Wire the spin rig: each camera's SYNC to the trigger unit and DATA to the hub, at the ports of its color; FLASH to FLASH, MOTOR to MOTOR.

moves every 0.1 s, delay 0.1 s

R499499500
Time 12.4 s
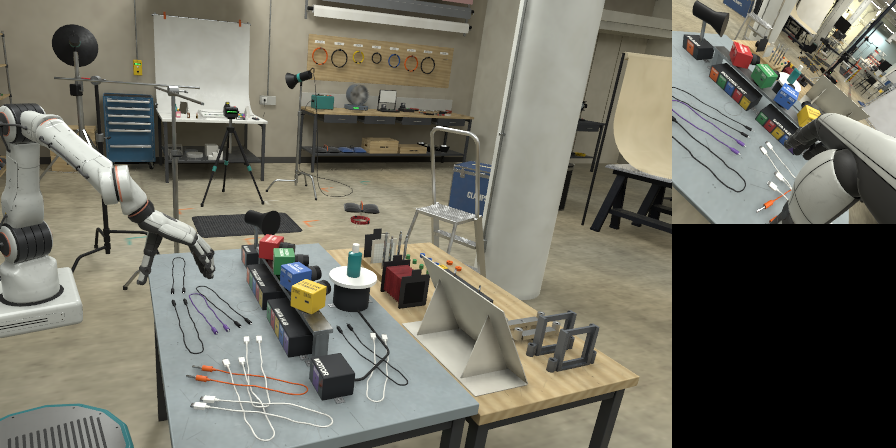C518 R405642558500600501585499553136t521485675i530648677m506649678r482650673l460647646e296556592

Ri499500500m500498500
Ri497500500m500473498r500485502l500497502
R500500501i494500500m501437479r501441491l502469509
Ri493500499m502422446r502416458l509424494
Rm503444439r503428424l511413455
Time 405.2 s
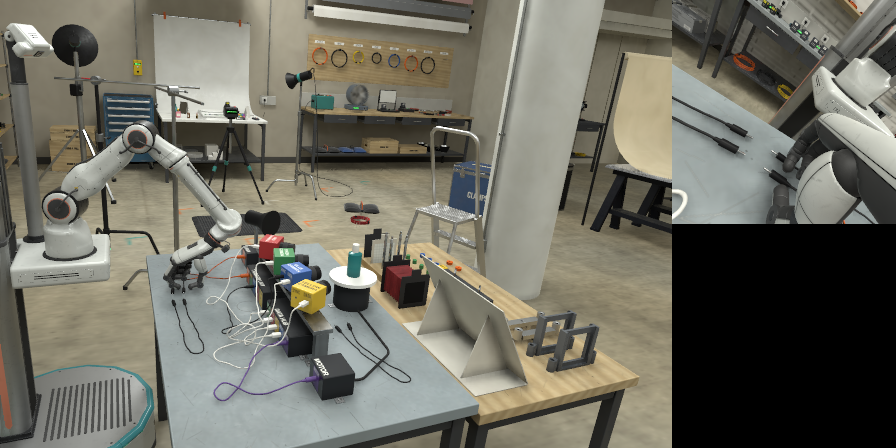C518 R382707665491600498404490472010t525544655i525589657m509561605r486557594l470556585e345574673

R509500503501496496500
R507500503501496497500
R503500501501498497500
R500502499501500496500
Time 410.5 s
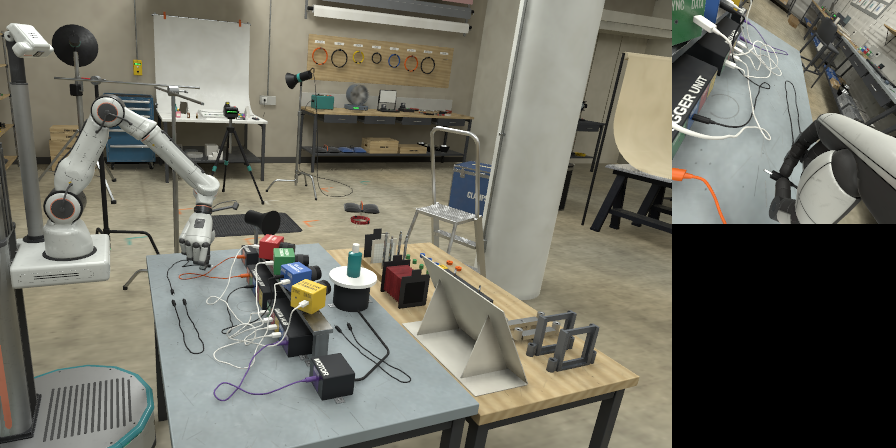C518 R398687673499600506507506400000t525554654i527578657m509564589r486561580l469559573e317554678

R512499506502481500500
R511499506501482500500
R513504501501485499500
R515512491501491499500
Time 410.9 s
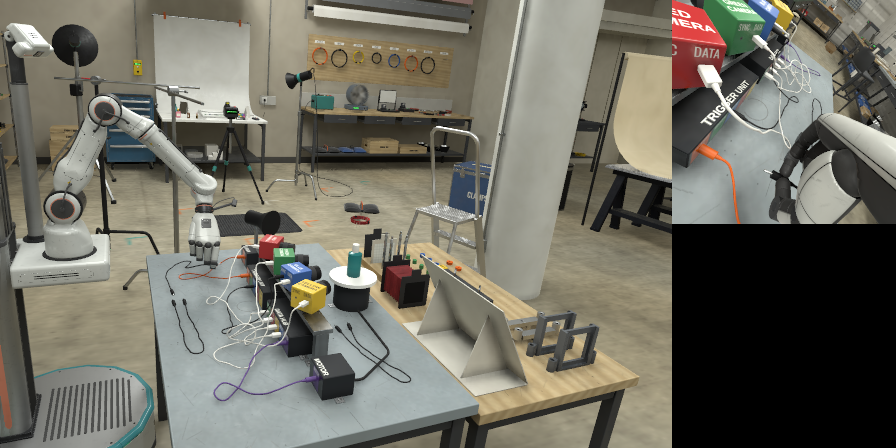C518 R404688675497600508533508406000t525554654i527578657m509564589r486561580l469559573e316554677

R516518484501495499500
R515519482
R512518483
R510517483
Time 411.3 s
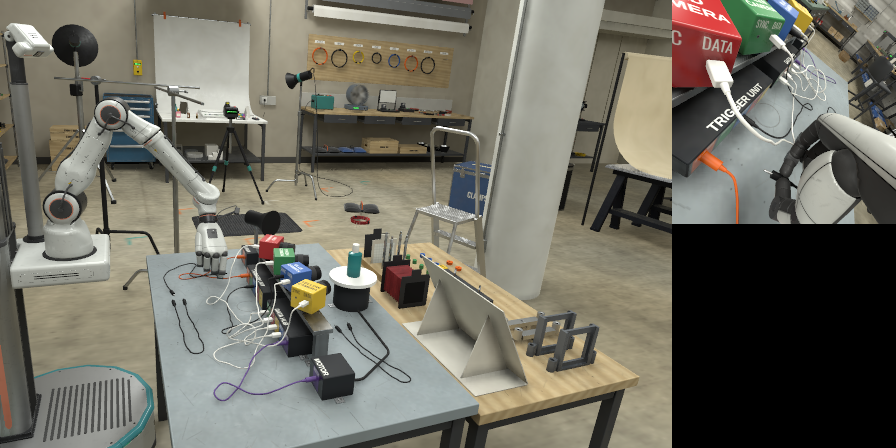C518 R411696668497600508538509408000t525554654i527578657m509564589r486561580l469559573e323557675

R507511488
R503504494
hold
hold
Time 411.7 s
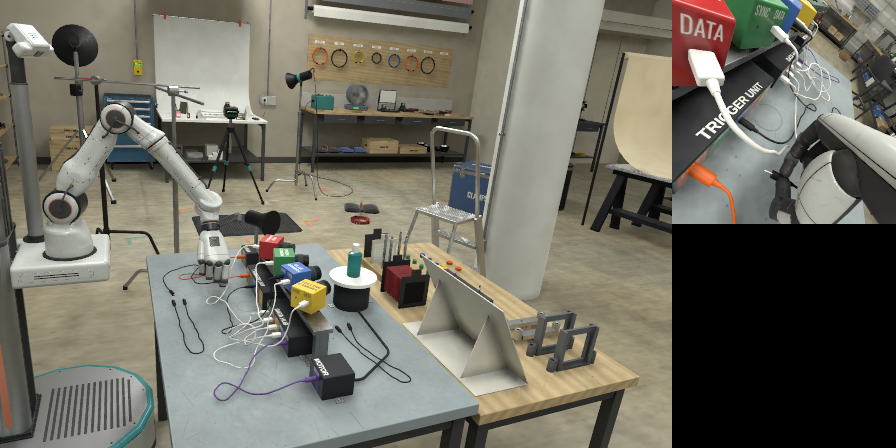C518 R413699665497600508537509408000t525554654i527578657m509564589r486561580l469559573e326559675

hold
hold
R509500505500503499500
R520502510501505498500
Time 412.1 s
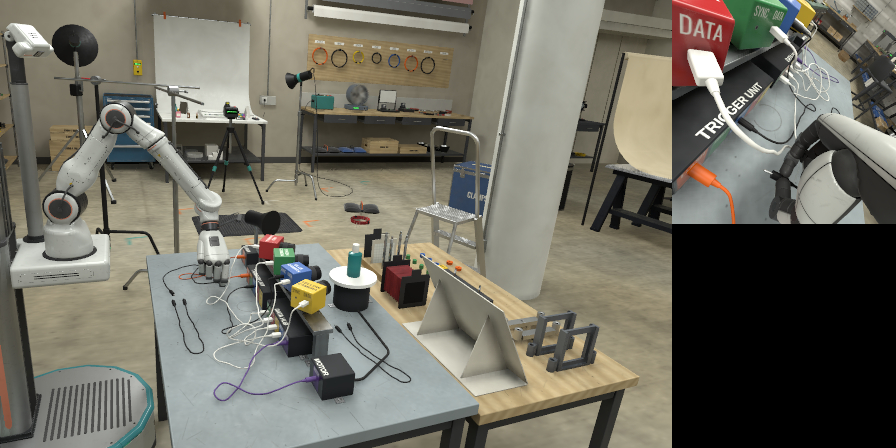C518 R414699666498600508535508407000t525554654i527578657m509564589r486561580l469559573e327560675

R527503513501505498500t503525485i505475483
R529502513501505497500
R524501511
R517500508501501499500
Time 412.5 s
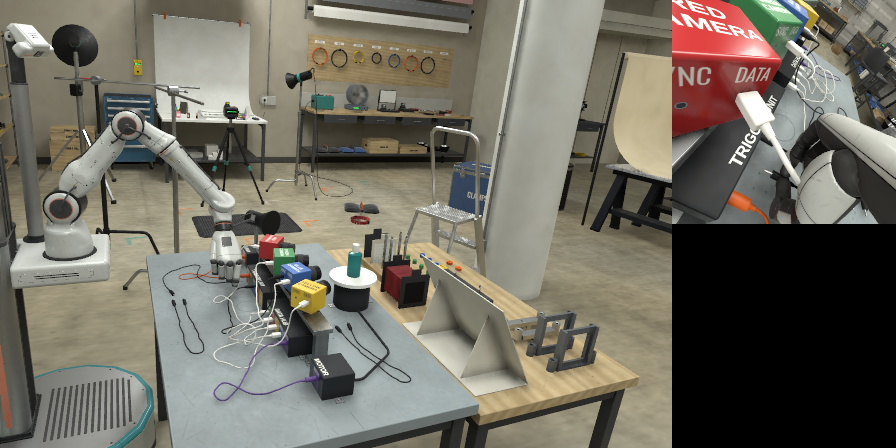C518 R426701671502600509529509405000t525554654i526578657m509564589r486561580l469559573e335566678

R512498505
R510498504
R508499504
R508499504
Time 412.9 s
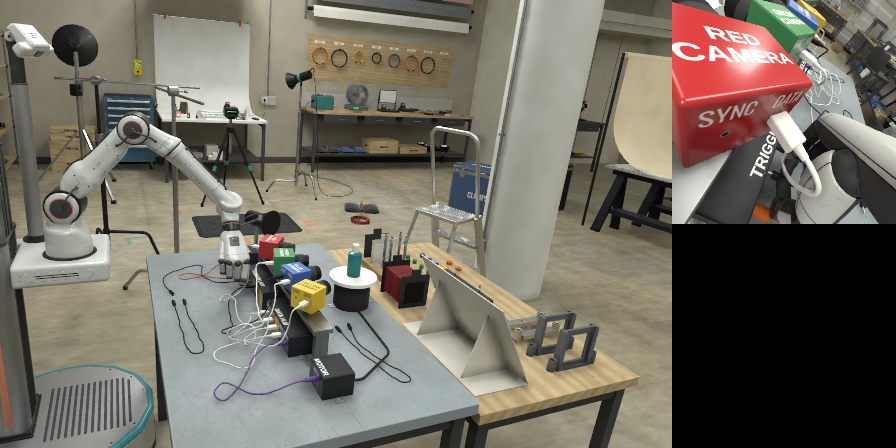C518 R431700673502599510529509405000t525554654i526578657m509564589r486561580l469559573e338568679

R508498504
R509498505500499499500
R510498506
R511498507
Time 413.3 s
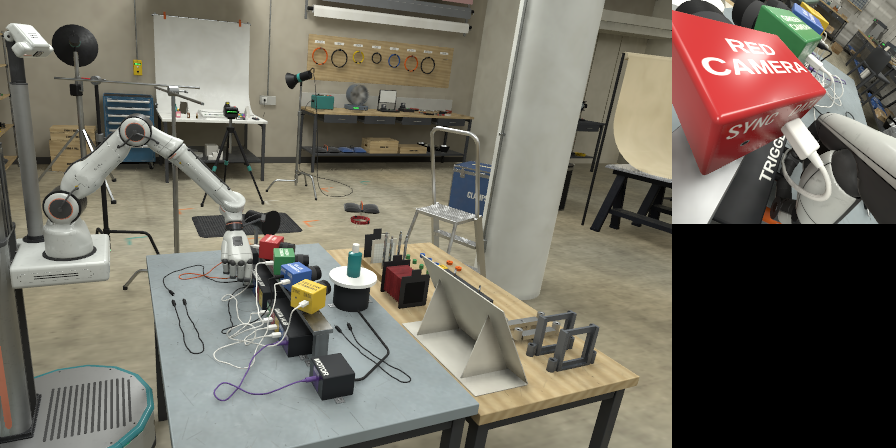C518 R434700674502599510529509405000t524554654i526578657m509564589r486561580l469559573e340570680

R509498506
hold
hold
R502497501
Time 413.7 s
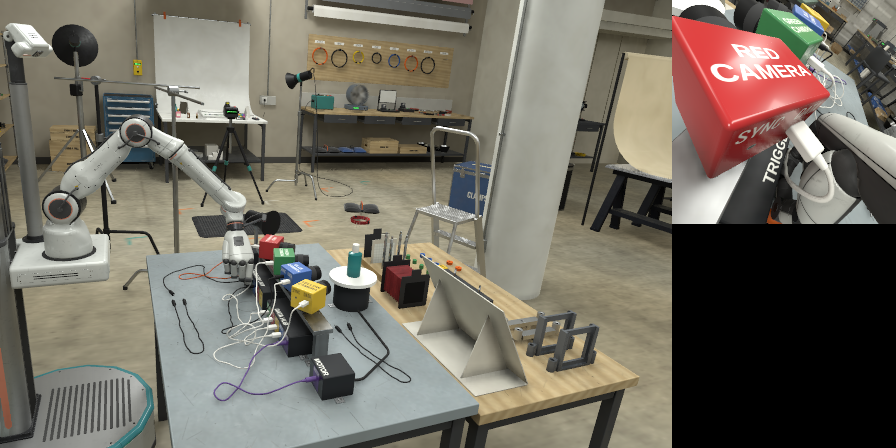C518 R434700674503599510529509405000t523554654i526578657m509564589r486561580l469559573e340570680

R497497498
R496497498
hold
hold
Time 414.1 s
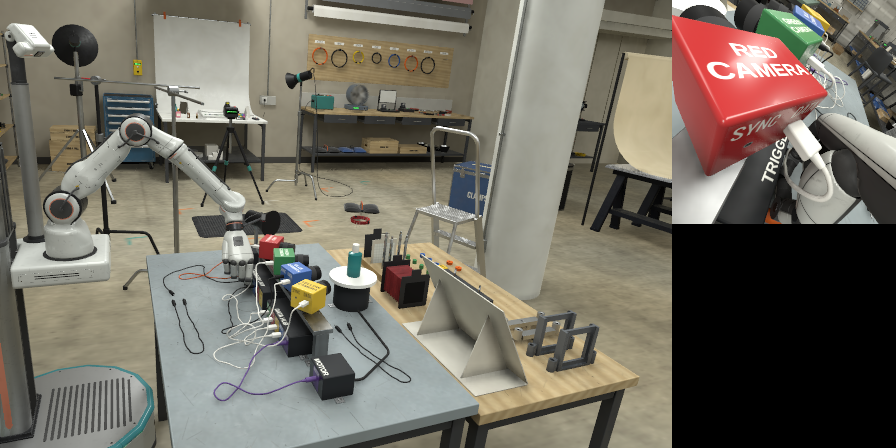C518 R434700674503599510530509405000t524554654i526578657m509564589r486561580l469559573e339569679

Rt504525486
Rt503517490i504483488m500500503r500499502l501499502
Rt501502498i501498496m500500506r500499505l501498503
Rt500492500i499509499m500497512r500495510l501497510
R498498499t500490501i499511500m500498512r500497511
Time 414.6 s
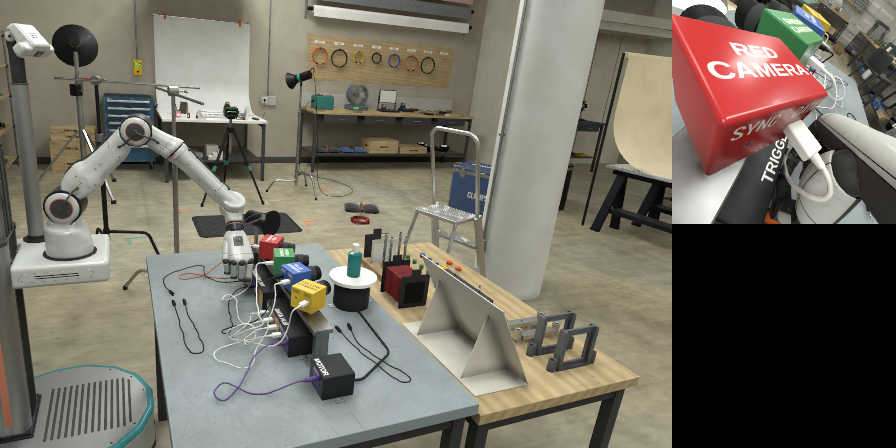C518 R434700674503599510530509405000t525553654i526580656m509562595r486559585l469557577e339569679

Rt500489502i499511501
Rt500492501i498511502r500501504l500500503
Rt500495500i498510502m499501503
R499501498i498510502r500500501
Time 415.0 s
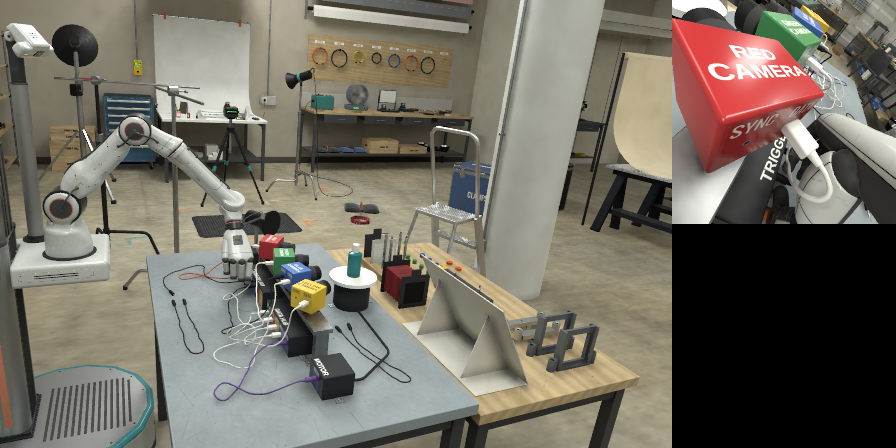C518 R434700674503599510530508405011t524542655i525587655m509561604r486557593l469556584e339569679

Rl501499501
Rt500501500i498509503
Rt500503500i499506503
R498501497t501507499i500500501m500500498r500500499l500500499
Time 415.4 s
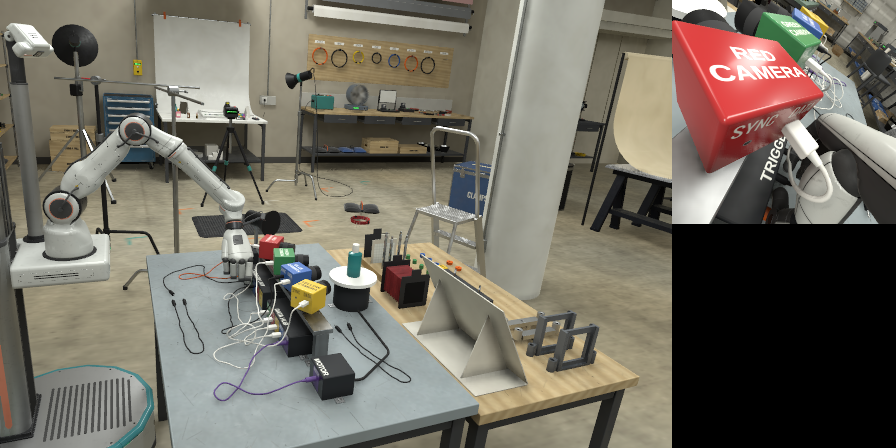C518 R434699674503600509530508405012t524542655i525589655m509562606r486557594l470555585e339569680

R497495496t501510497i501495499m500499495r500500496l501500496
R494487495501500501500t501512496i501491497
R487478493i501493497m500500495r500500496l501501496
R481474492t500503499i500497499m500500495r500500496l501501496
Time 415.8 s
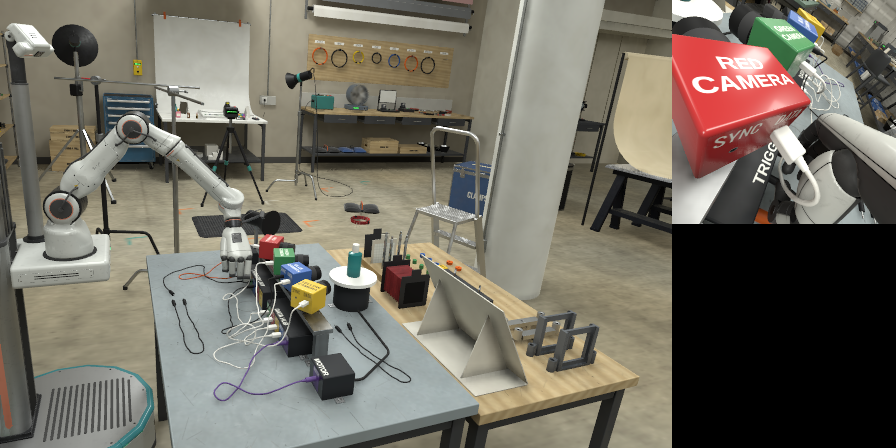C518 R431694672502599510530509405000t525554651i526582653m509561600r486557590l470556581e334565678

R481478492t499490503i499507503m500500503r500500503l500500503
R485485494t499489504m500502505r500501505l499500504
R492493496
R497497498m500500503l500500502
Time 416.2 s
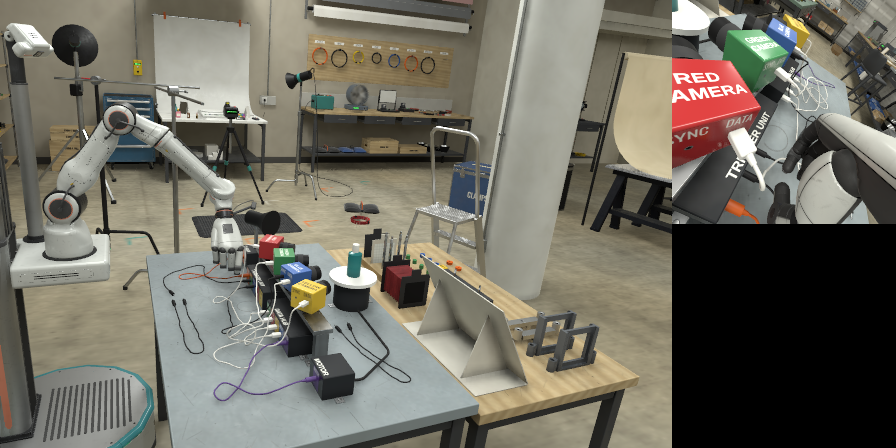C518 R425687670503599510530509405009t524545654i525589656m509563603r486557593l469556583e327560676

Rm500499502
Rm500499502
R499499499
R495495496500496500500
R490490491499491500500
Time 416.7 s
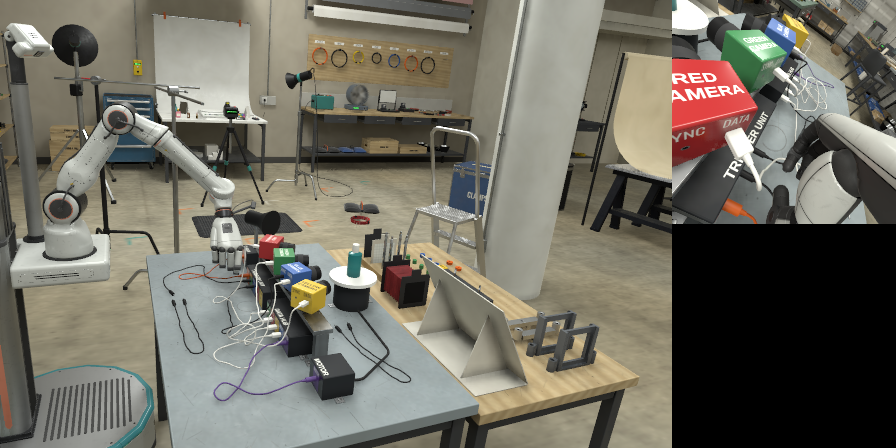C518 R424687669502599510532509406010t524544655i525589656m509562605r486558593l470556584e326559675

R485484486499487500500
R482481483499484500500
R481481482499483500500
R483483483499482500500
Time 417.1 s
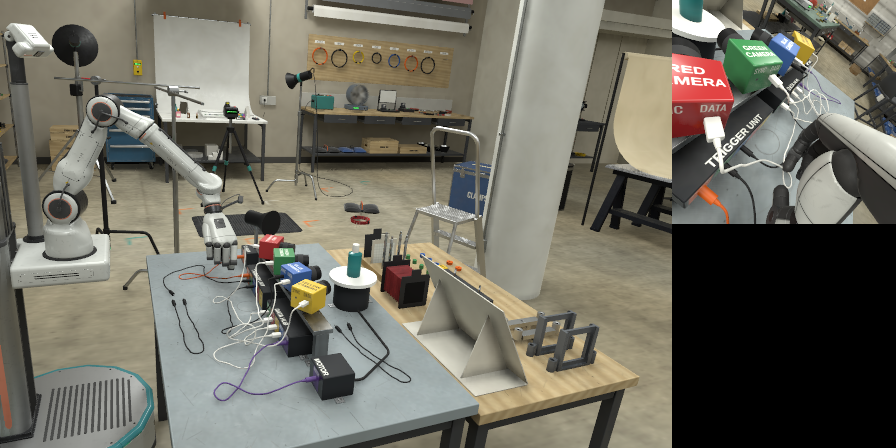C518 R417680663500600508553507416010t524544655i525589656m509562605r486558593l470556584e313552671

R488486485499482500500
R492489486499482499500
R495493488499483499500
R497495489499483500500
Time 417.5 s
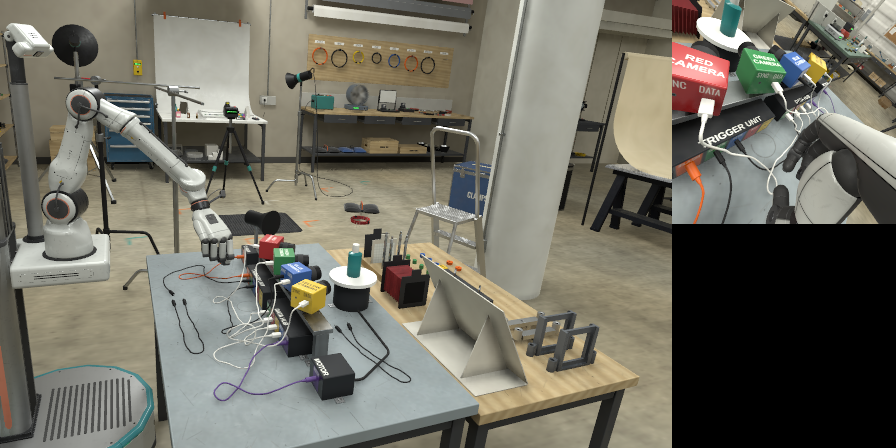C518 R412675657498600506574506433010t524544655i525589656m509562605r486558593l470556584e302549667

R500497491499482500500
R502499492499482499500
R503499492500482499500
R503499492500483499500
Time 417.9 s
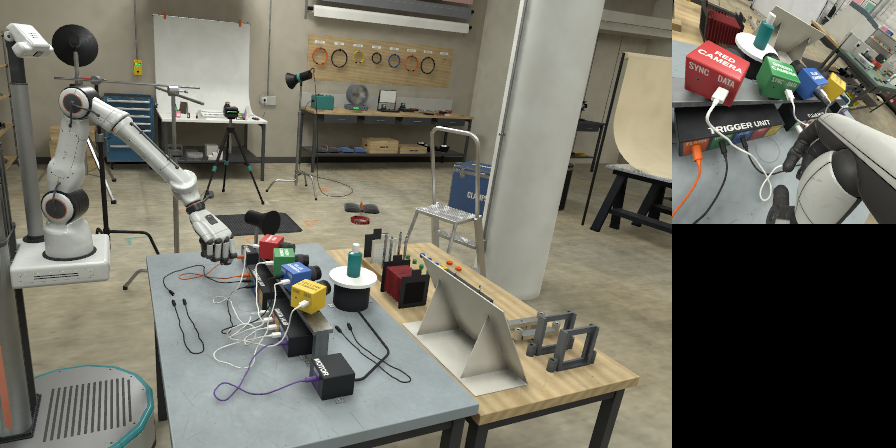C518 R413675653497600504590505456010t524544655i525589656m509562605r486558593l470556584e300548665

R503499492500485499500
R502499493500487499500
R501499494499489499500
R499501494499490499500
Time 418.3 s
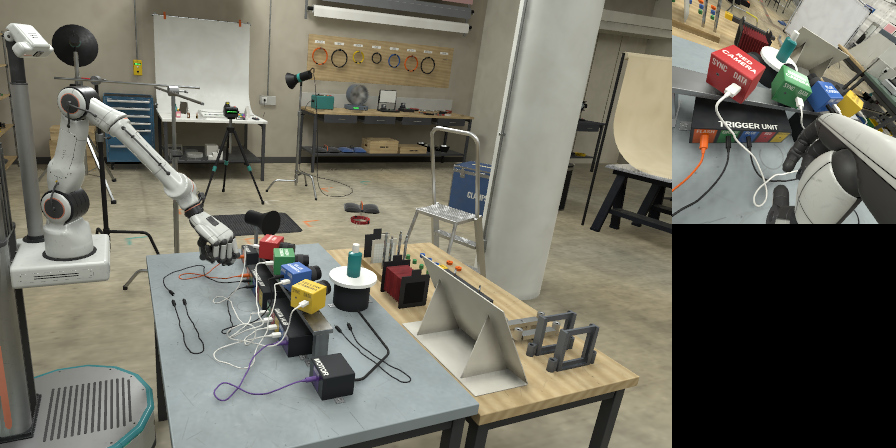C518 R414675650497600503597504476010t524544655i525589656m509562605r486558593l470556584e301548663

R498503494500490499500
R497504493500490499500
R496504493500490500500
R493505493500491500500
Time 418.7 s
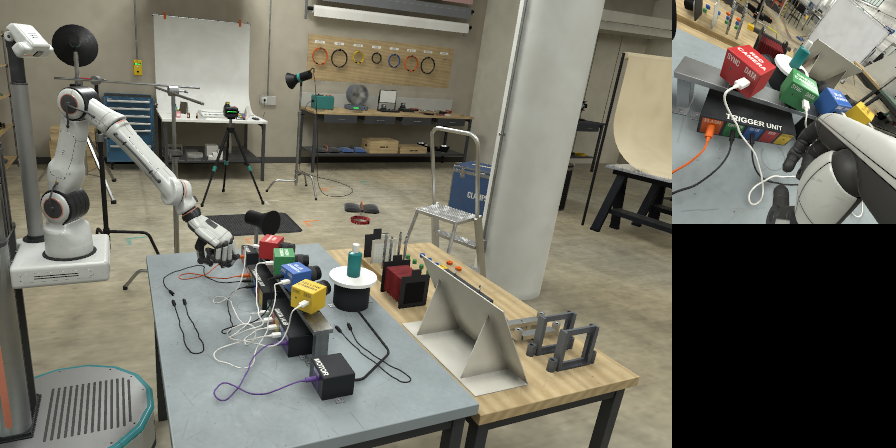C518 R413676647497600502600503491010t524544655i525589656m509562605r486558593l470556584e302548661

R491507492500491499500
R491508491500491499500
R490510490500490500500
R486513488500489500500
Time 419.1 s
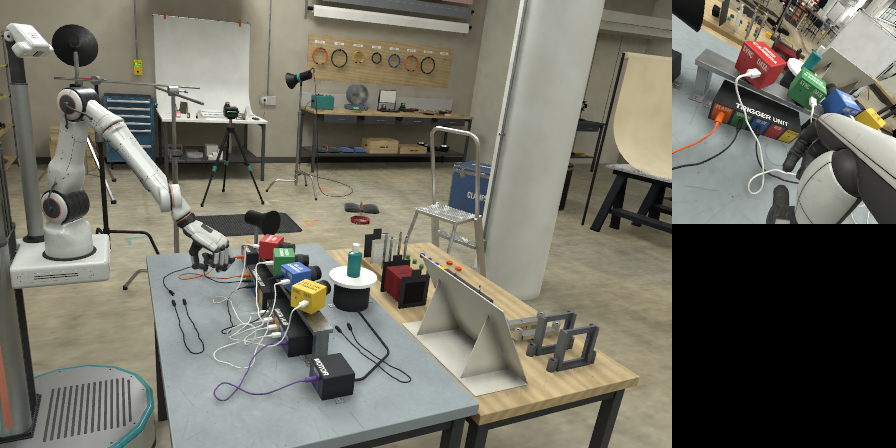C518 R409680643498600501600502505010t524544655i525589656m509562605r486558593l470556584e303549659

R482516486500489499500
R480517485500488499500
R475522482500486499500
R472526480500485499500
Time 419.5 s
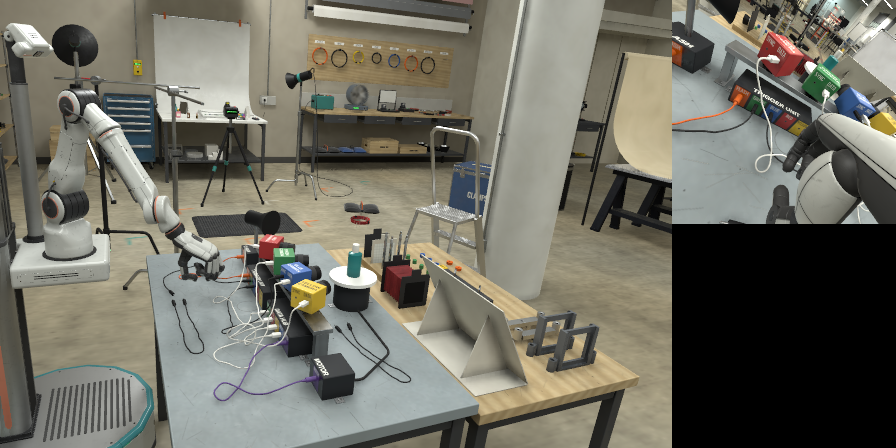C518 R401688637500600501597500524010t524544655i525589656m509562605r486558593l470556584e305550654

R474524482500487499500
R481518486500491500500
R489509493500495501500
R495503498
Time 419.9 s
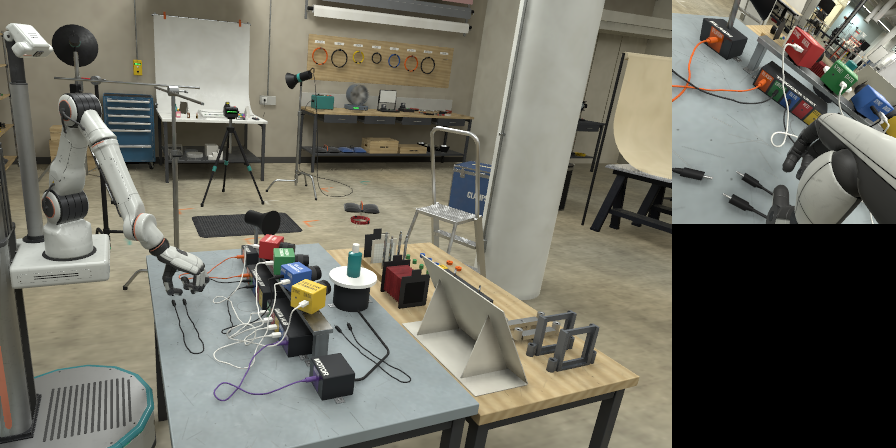C518 R392696631501600501593499537010t524544655i525589656m509562605r486558593l470556584e308552648

R499500500
R500500500499500500500
hold
hold
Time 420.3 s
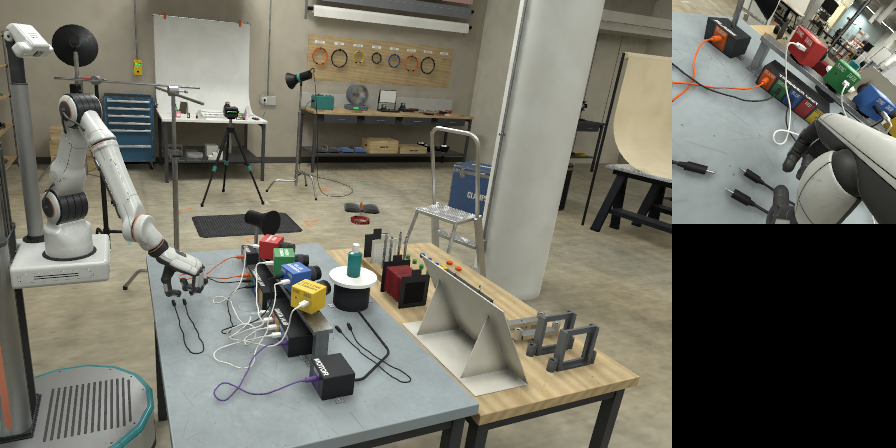C518 R392696631501600500593499538010t524544655i525589656m509562605r486558593l470556584e308552648

R497507507499500503500
R495514514498499506500
R494519517497499506500
R495519514497500505500
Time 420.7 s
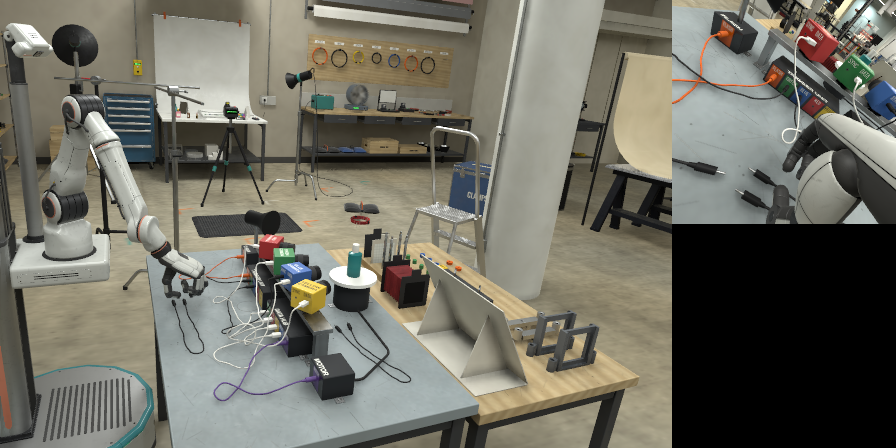C518 R390702635494600498592506538010t524544655i525589656m509562605r486558593l470556584e312553649

R498515509
R503510505500502500500
R507505503500503498500
R508501504500504498500
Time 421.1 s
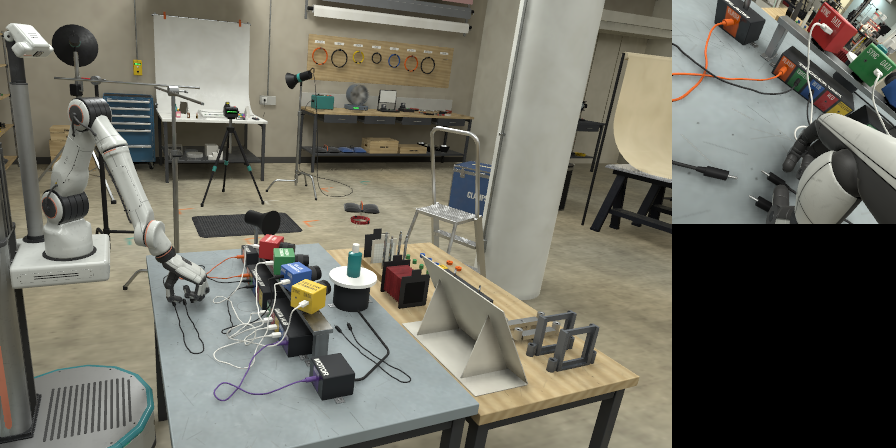C518 R391707638492600497593509536010t524544655i525589656m509562605r486558593l470556584e316555648

R509499505501505498500
R509499504501505498500
R509499504500504498500
R509499504501504498500
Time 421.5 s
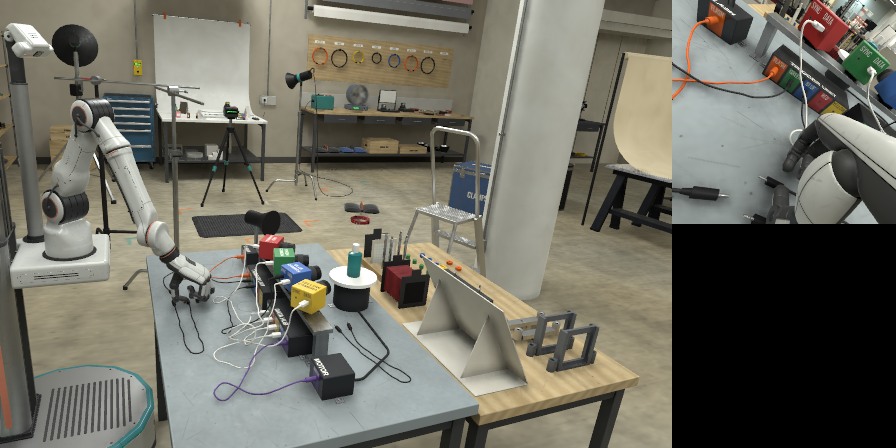C518 R396707640494600498595506529010t524544655i525589656m509562605r486558593l470556584e317555649

R505501503501503497500
R501502501501501496500
R498503500501499496500
R497503499501499497500
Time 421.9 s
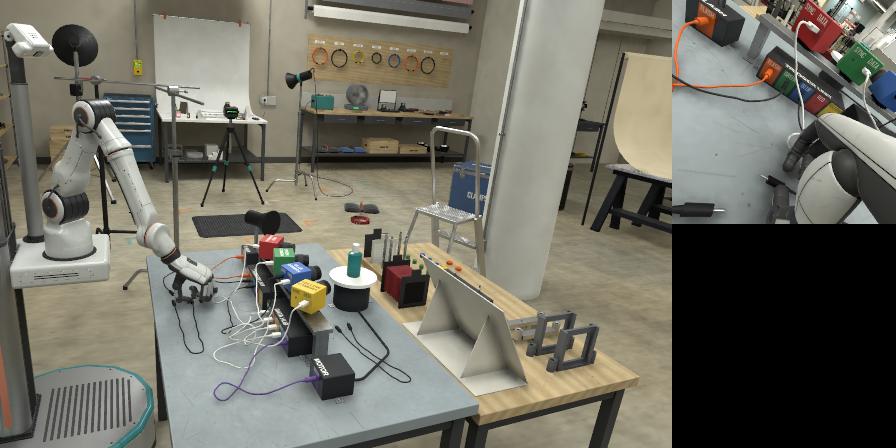C518 R397708641499600500596501527010t524544655i525589656m509562605r486558593l470556584e318556649

R498502499
R499501500500500499500
Ri499500501
hold
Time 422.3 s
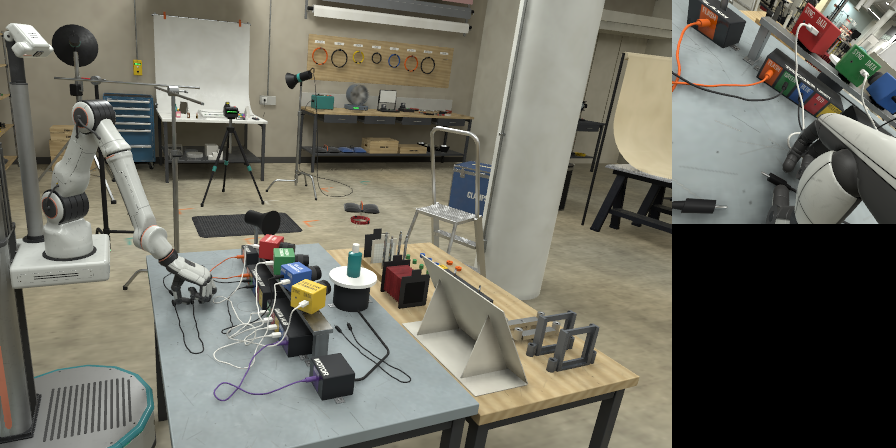C518 R397708640501600500596499528010t524544655i525589656m509562605r486558593l470556584e318556648

Rt500503500i500498501
Rt500505500i500496501
hold
Rt500504500i500496501
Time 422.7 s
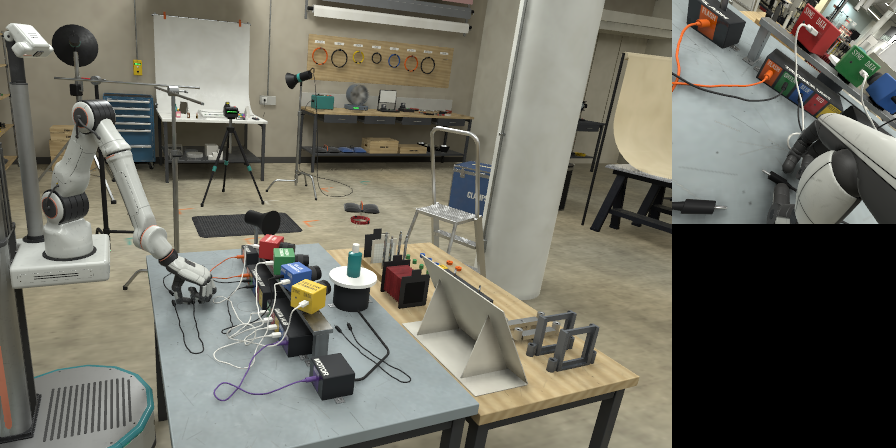C518 R397708640501600501596499528004t524548655i525586656m509562605r486558593l470556584e318556648

Ri501495500
Rt500503500
Rt500503500i501495501
Rt500504500i500496501
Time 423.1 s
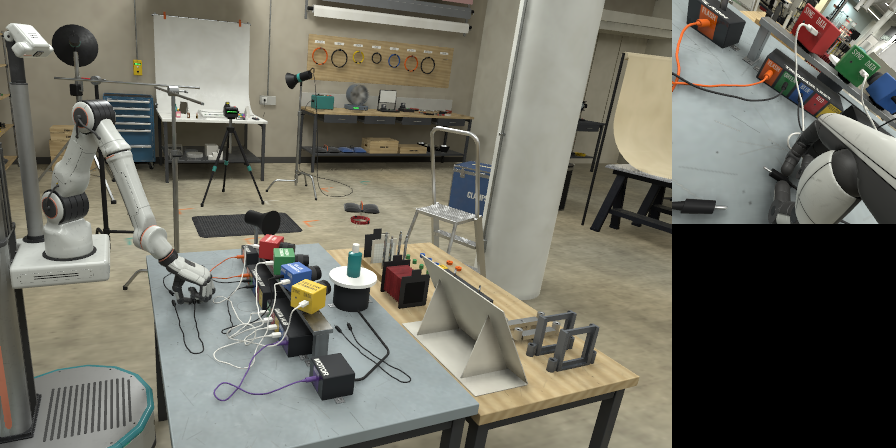C518 R397708640501600501596499528000t524551655i526581656m509562605r486558593l470556584e318556648

Rt500499500i499501501
Rt501501498i500499499m500500499r500500499l500500499
Rt500503497i500498498m500500495r500500496l501500496
hold
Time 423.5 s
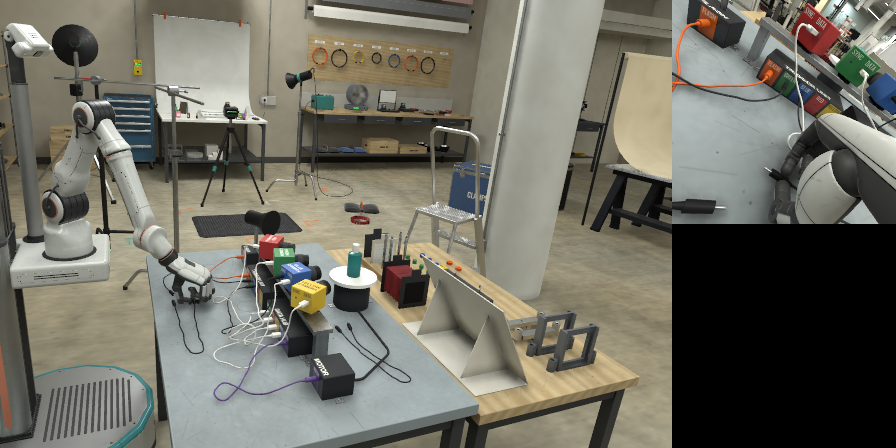C518 R397708640501600500596499528000t525551654i526580656m509562604r486557592l470556583e318556648

Rt500503499i500497499m500500495r499500496l501501496
Rm500500496r499500496l501501496
Rm500500496r500500496
R499499500t501505498i501496498m500500496r500501496l500501497
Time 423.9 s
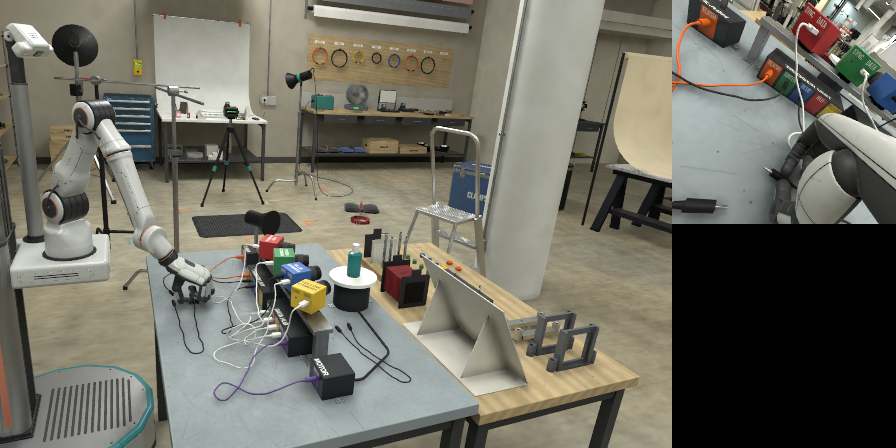C518 R397709640501600500596499528000t524552654i526579655m509562598r486557587l470557578e318556648

R499492500t502513494i502488494m500501497
R500484500t503521489i504481489m500501497r499502498l500501498
R501475500500502500500t504524487i505478486m500501497r500501497l500501498
R503470501500505501500i505477486m500501496r500501497l500501497
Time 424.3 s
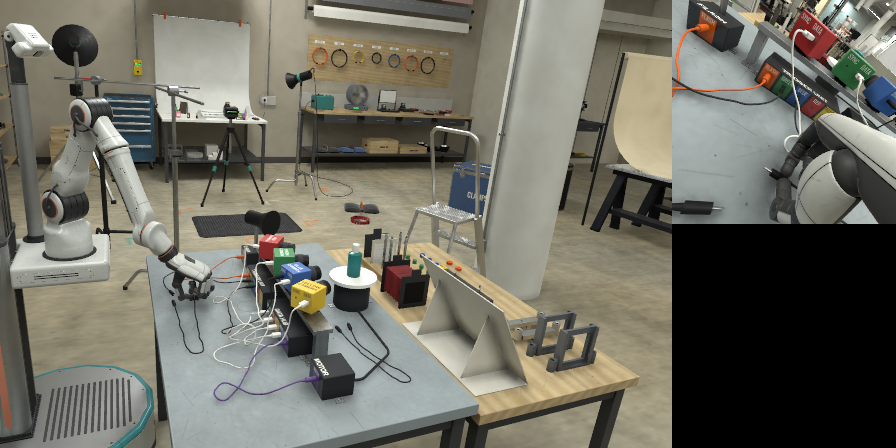C518 R397702640501600500596499526000t525554653i526579655m509563593r486559583l469558575e313553651

R506469502500508501500t503523488r500501497
R508469502500511502500m500501497l500501498
R508471502499512502500r499502498
R507475502499511502500
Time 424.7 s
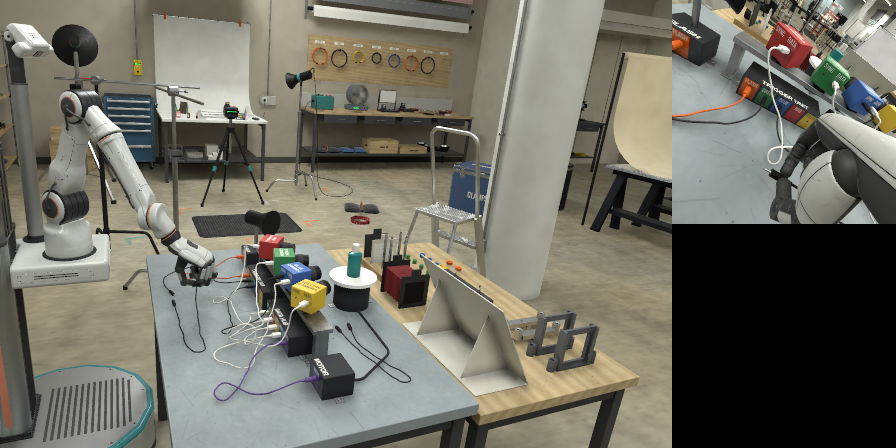C518 R400689641498600500599502512000t524554654i526578656m509564590r486560580l469559573e303549657

R506480502500509501500
R507481501500509501500
R507483501500509502500
R507485502500510502500
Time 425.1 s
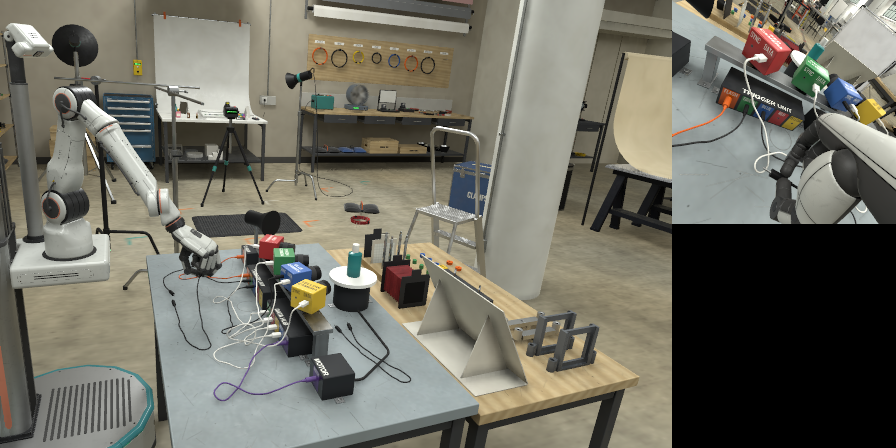C518 R403681641496600501600504498000t524554654i526578656m509564589r485561580l469560572e298548660

R506488501500510501500
R507489501500510501500
R507491501500511501500
R507493502500511501500
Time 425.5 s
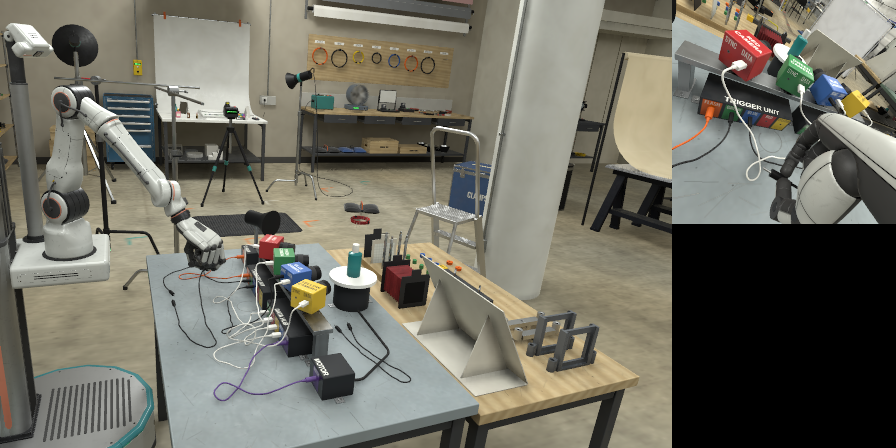C518 R406676642494600502598506482000t524554654i526578656m509564589r485561580l469560572e297547662

R507494502500511502500
R508496502500513502500
R510498501500515502500
R511499501500517502500
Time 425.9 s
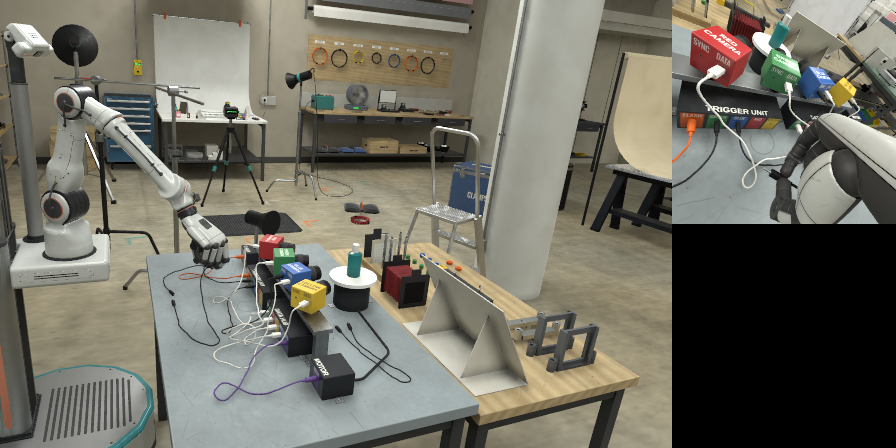C518 R409675643492600504593509463000t524554654i526578656m509564589r485561580l469560572e300548662

R512499501500517502500
R512500501501518502500
R512502502501518502500
R512506502501518501500
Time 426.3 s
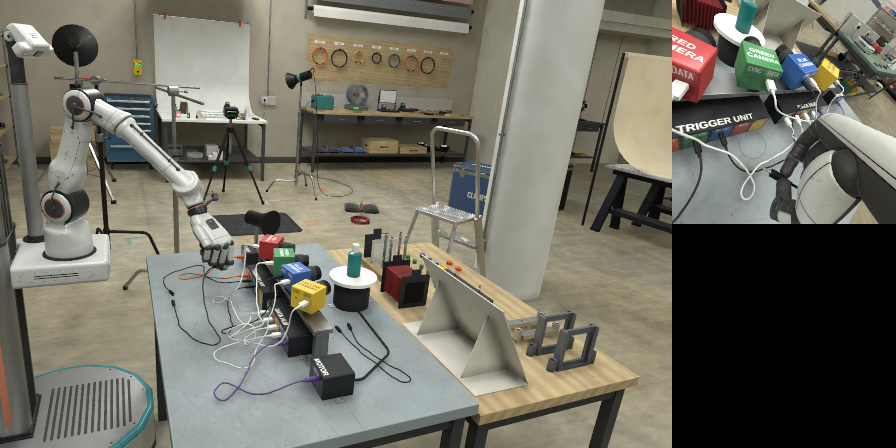C518 R415675643490599508579513440000t524554654i526578656m509564589r485561580l469560572e307550663

R512510502501518501500i505477484
R511516501501517502500
R511522502501517502500
R511528502501517501500
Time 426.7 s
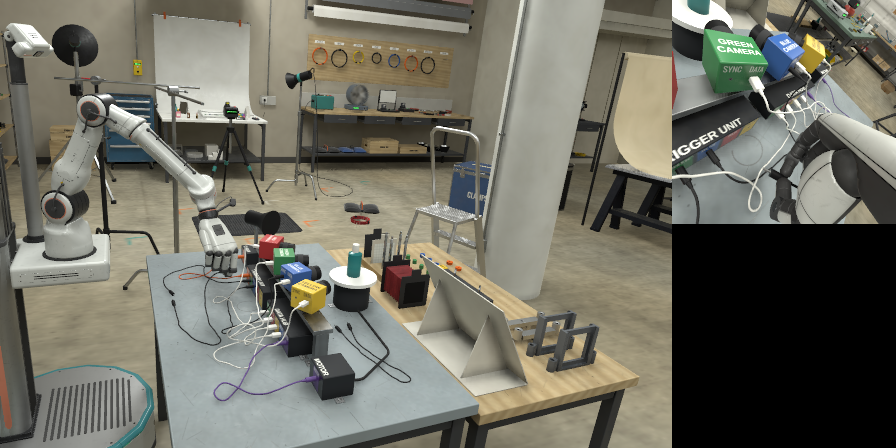C518 R420682644491599513559516421000t524554654i526578656m509564589r485561580l469560572e318554664

R511533502501518501500
R513534503501516501500
R518529506501512500500
R522522508501507500500
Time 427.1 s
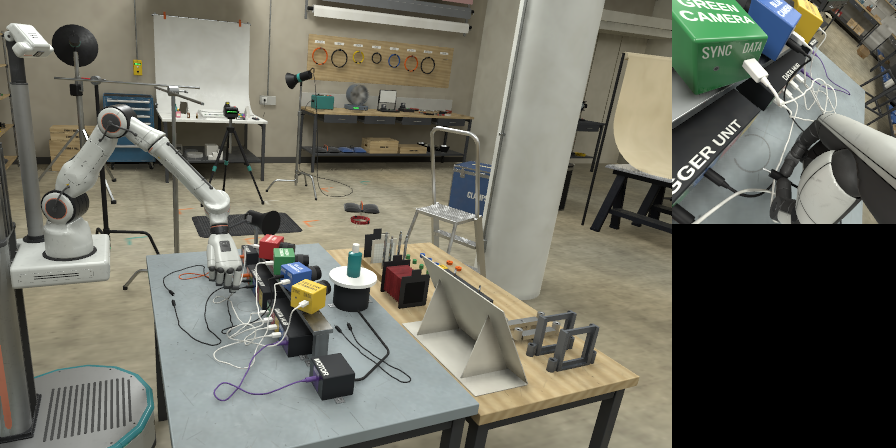C518 R427696645493598517539519410000t524554654i527578656m509564589r485561580l469560572e333563664

R521513509500503500500
R516506508
R507501504
hold
